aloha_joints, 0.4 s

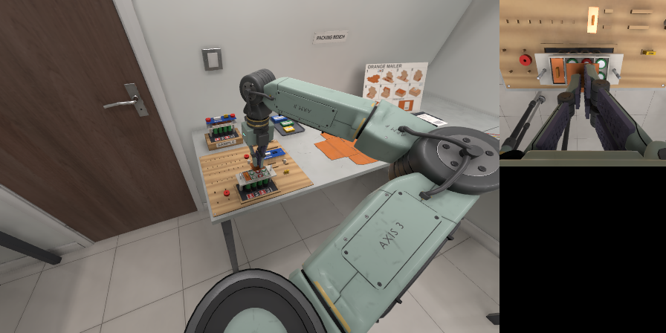R joints 57 112 -78 110 -67 93 30, 665 12 129, 1 -2 -100, 43 -90 2, 3. Torso joints 591. Base. Head 4 44. Camera 237 6 518, 72 5 -70, 7 -100 0
[1.003, 1.953, -1.369, 1.925, -1.165, 1.626, 0.530, 0.03, 0.591, 0.000, 0.000, 0.000, 0.075, 0.770]

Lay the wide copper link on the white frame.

[1.012, 1.922, -1.398, 1.962, -1.184, 1.591, 0.547, 0.00, 0.591, 0.000, 0.000, 0.000, 0.072, 0.770]
